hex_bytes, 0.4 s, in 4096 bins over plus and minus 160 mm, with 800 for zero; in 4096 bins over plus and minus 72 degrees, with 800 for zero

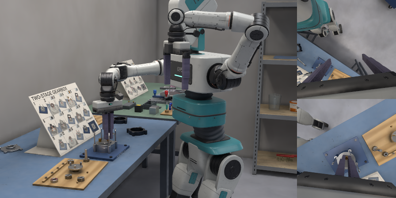R -181 517 1711, 0 100 0, -81 0 -59, 11. L 107 249 1532, 0 100 0, 44 0 -90, 128. Base. Camera 1450, 0 20 98, 100 0 0

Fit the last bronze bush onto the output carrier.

7FF807866804801801CBA800800800800800800000800800800
